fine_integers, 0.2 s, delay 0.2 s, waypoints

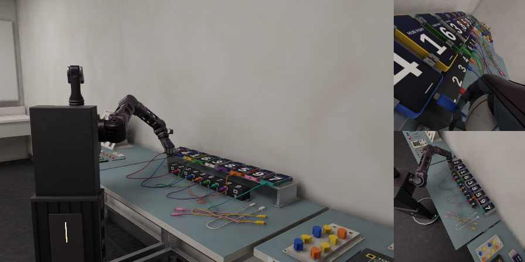R 461 -397 93, 3 -4 -100, -85 -53 0, 0, tips 15 32 90, 16 44 92, 5 38 53, -9 36 47, -18 35 43. Base. Camera -1418 -464 569, 98 -4 -17, -4 -100 1
46064,-39728,9280,27270,-15201,650,0,1492,3156,9047,1597,4376,9169,507,3809,5267,-883,3565,4689,-1812,3472,4265,0,0,0

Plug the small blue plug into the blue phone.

46208,-40010,9276,27275,-15198,663,35,1686,4638,8153,1895,2978,8172,506,3762,5299,-902,3586,4656,-1754,3395,4326,-8,43,0
